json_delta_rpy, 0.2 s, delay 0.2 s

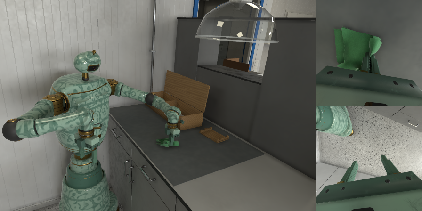R 425 -342 1040, -1 0 -100, 100 -1 -1, 68. L 608 186 925, -2 1 -100, 82 -57 -2, 3. Base. Camera 1119 -977 1644, -44 83 -34, 87 48 5

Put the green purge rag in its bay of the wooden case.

{"left": {"position": {"x": -7.8, "y": 6.0, "z": 22.5}, "grip": 0.04}}
